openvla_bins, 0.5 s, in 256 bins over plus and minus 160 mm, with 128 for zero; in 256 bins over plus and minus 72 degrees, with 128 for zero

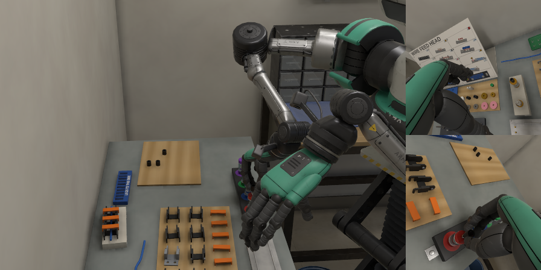R 135 133 1318, -1 89 46, -64 -36 68, 5, tips 14 38 125, 24 58 126, 6 57 125, -10 42 58, -22 41 53. L 121 145 810, 0 88 47, 90 -21 39, 96, tips 15 12 123, 21 -106 124, 4 -106 125, -13 -107 122, -28 -104 102. Base. Camera 827, 0 -89 -47

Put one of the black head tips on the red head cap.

127 132 129 128 128 128 0 128 128 128 128 128 128 128 128 128 128 128 128 128 128 128 128 128 128 128 128 128 255 128 128 128 128 128 128 128 128 128 128 128 128 128 128 128 128 128 128
